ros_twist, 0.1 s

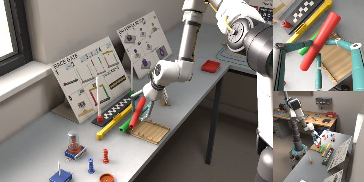R 223 -614 88, 23 -41 -88, -78 46 -42, 35, tips 0 -22 201, 21 13 200, -21 13 200. Base. Camera 631 589 957, -27 -82 -51, -95 31 1

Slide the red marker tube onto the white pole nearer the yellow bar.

twist: {linear: {x: 0.056, y: -0.041, z: 0.114}, angular: {x: -0.53, y: -0.02, z: 0.42}}
gripper: {position: 0.021}
thumb: {thumb_x: 0.000, thumb_y: 0.000, thumb_z: 0.000}
index: {index_x: 0.000, index_y: 0.000, index_z: 0.000}
middle: {middle_x: 0.000, middle_y: 0.000, middle_z: 0.000}
cmd_vel: {linear: {x: 0.000, y: 0.000}, angular: {z: 0.00}}
